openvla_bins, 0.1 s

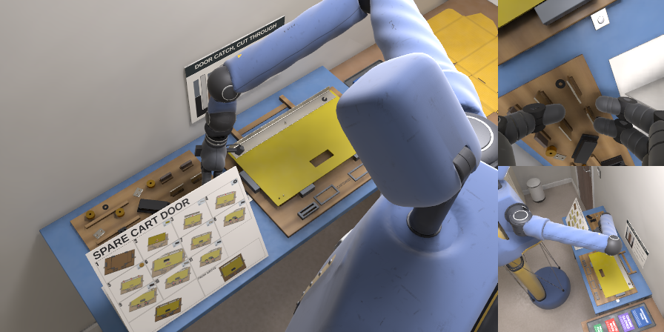R -125 53 1618, -20 68 71, 15 74 -66, 37, tips 0 -32 159, 15 28 160, -15 28 160. Base. Camera 1402, 1 -58 -81

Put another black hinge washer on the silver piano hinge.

128 126 129 132 114 109 47 128 130 128 128 130 129 128 130 129 128 128 128
